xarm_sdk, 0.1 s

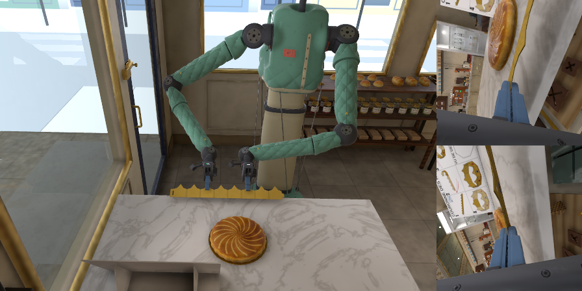R 738 -418 49, 94 8 -32, -32 -3 -95, 0. L 719 -221 49, 94 9 -33, -32 -4 -95, 0. Base. Camera 1921 -240 1083, -83 -9 -55, -12 99 1
right.set_servo_cartesian([738.1, -418.3, 49.4, -108.9, -0.1, -84.8])
right.set_gripper_position(4)
left.set_servo_cartesian([718.6, -220.7, 49.3, -109.0, -0.3, -84.4])
left.set_gripper_position(4)
base.move(0.0, 0.0, 0.0)

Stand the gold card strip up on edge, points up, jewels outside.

right.set_servo_cartesian([734.9, -411.7, 52.8, -111.0, -3.0, -83.2])
right.set_gripper_position(0)
left.set_servo_cartesian([717.7, -213.9, 53.9, -110.8, 2.8, -86.0])
left.set_gripper_position(0)
base.move(0.1, 0.0, 0.0)
